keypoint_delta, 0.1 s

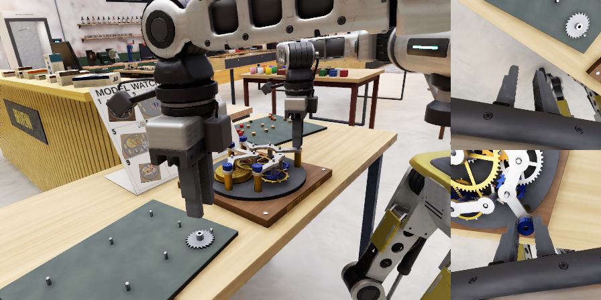R 167 261 716, 0 100 0, 37 0 93, 21. L -47 196 334, 0 100 0, 39 0 92, 22. Base. Camera 363, -3 36 93, 100 7 0

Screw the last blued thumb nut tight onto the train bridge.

R500502500508500520492500480 L500500500500500500500500500 B500500500
